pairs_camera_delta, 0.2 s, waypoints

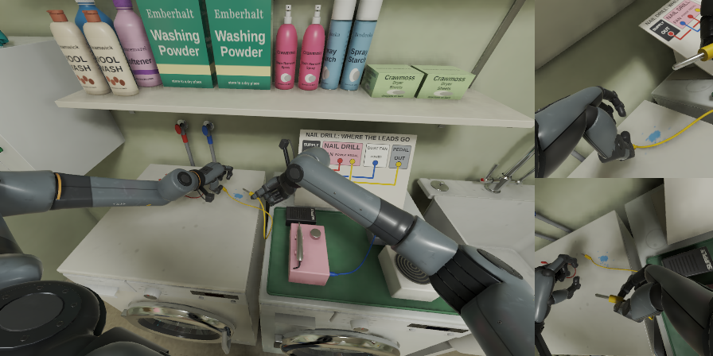R -33 62 639, -87 47 11, 25 24 94, 0, tips 22 40 124, 25 64 123, 6 44 75, -13 41 67. L -161 19 756, 17 45 88, -38 85 -36, 15, tips 17 -25 108, 26 -68 109, 6 -44 75, -13 -40 67. Base. Camera 628, 0 -75 -66

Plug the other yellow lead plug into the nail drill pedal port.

R: position x=+1 y=+0 z=-1 rotation rx=+0.0 ry=-0.1 rz=+0.0 thumb thumb_x=+3 thumb_y=+17 thumb_z=-7 index index_x=-1 index_y=-13 index_z=-4 middle middle_x=+0 middle_y=+0 middle_z=-1 ring ring_x=+0 ring_y=+0 ring_z=-1 | L: position x=-23 y=-2 z=+51 rotation rx=-8.3 ry=-1.4 rz=+3.8 thumb thumb_x=+0 thumb_y=+0 thumb_z=+0 index index_x=+0 index_y=+0 index_z=+0 middle middle_x=+0 middle_y=+0 middle_z=-1 ring ring_x=+0 ring_y=+0 ring_z=+0 | base forward=+0 left=+0 turn_left=+0.0
